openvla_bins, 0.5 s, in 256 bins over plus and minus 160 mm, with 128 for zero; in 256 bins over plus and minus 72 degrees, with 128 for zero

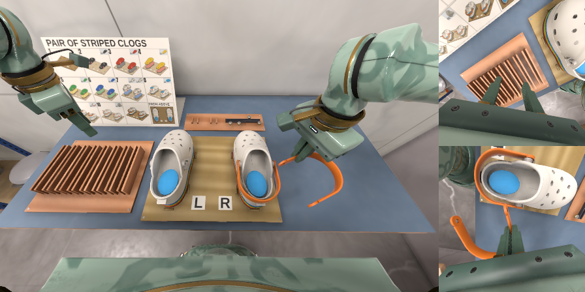R 192 23 354, 1 57 82, -39 -75 53, 3. L -350 -53 386, 0 57 82, 70 58 -41, 44. Base. Head 0 55. Camera 457, 0 -57 -82

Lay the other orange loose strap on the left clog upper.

49 134 120 128 170 188 1 128 128 128 128 128 128 102 128 128 128 128 128
